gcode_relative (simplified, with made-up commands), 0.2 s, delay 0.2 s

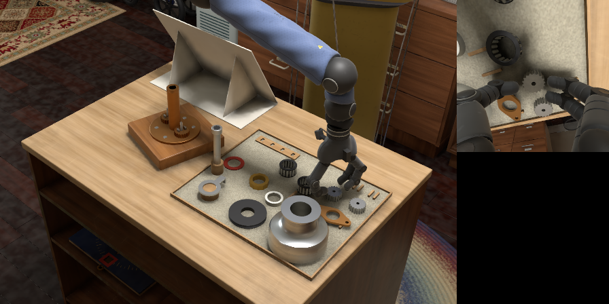R 794 8 34, 7 6 -100, -65 76 0, 46, tips 0 -35 158, 15 34 160, -15 34 160. Base. Camera 2101 -10 1175, -77 -16 -62, -21 98 0

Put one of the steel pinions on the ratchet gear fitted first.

G91 G1 X-0.3 Y0.2 Z-5.2 A0.0 B0.0 C0.0 S46.4
